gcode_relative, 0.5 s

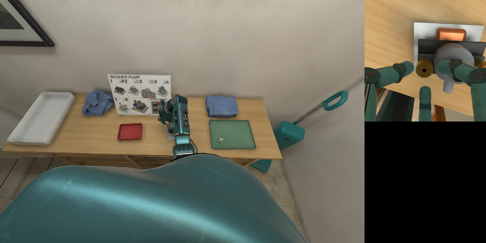R 442 280 124, -1 0 -100, 29 -96 0, 40, tips 0 -28 152, 25 14 153, -25 14 153. Base. Camera 89 27 885, 46 21 -87, 41 -91 0

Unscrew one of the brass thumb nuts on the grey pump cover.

G91 G1 X-0.4 Y0.7 Z-18.2 A0.0 B0.0 C0.0 S39.6
